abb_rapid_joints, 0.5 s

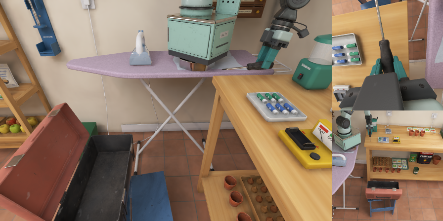R joints -96 42 -5 125 -27 19 160, 39 331 979, 22 -8 -97, -66 -75 -8, 33. Camera 776 490 1224, -60 -55 -59, -68 74 0
MoveAbsJ [-95.8,42.5,-5.1,125.4,-27.4,19.4,160.3], vmax, fine, tool0;
g_MoveTo 33.0;

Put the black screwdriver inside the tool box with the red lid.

MoveAbsJ [-81.8,34.9,-5.6,137.6,-43.2,11.4,143.5], vmax, fine, tool0;
g_MoveTo 0.3;
